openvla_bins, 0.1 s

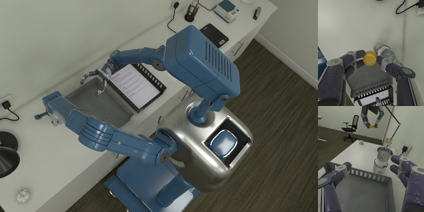R -375 -100 1479, -60 74 -31, -76 -65 -9, 84, tips 0 -51 146, 12 50 147, -12 50 147. L -504 53 1303, -35 30 89, -46 -88 12, 21, tips 0 19 145, 12 -19 146, -12 -20 146. Camera 1501, 23 -48 -85

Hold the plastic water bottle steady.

124 131 126 114 131 130 170 128 128 128 128 128 128 128 128 128 127 113 133 132 124 126 14 128 128 128 128 128 128 128 128 128
